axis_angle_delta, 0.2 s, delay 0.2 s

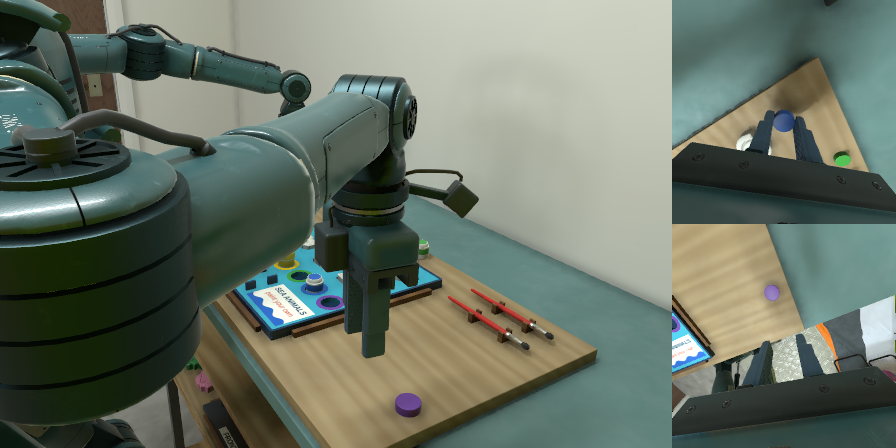R 296 -392 135, 0 0 -100, -26 -96 0, 33. L 621 242 56, 0 0 -100, 64 -77 0, 27. Base. Camera 3 -742 431, 55 75 -38, 81 -59 1

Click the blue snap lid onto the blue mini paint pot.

right position: 0.0 0.0 0.0; rotation: 0.94 -0.01 0.33 0.1
left position: -3.5 -6.3 3.9; rotation: -0.09 0.74 0.67 0.2; gripper: 1.8
base: 0.0 0.0 0.0
